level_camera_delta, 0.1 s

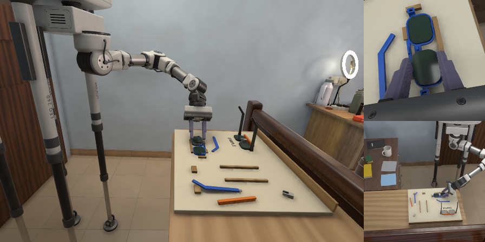R 80 307 652, 2 74 -67, -100 0 -4, 37. Base. Camera 348, 2 35 94, 100 -6 0

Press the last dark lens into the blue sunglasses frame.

R500505500500500500495 B500500500
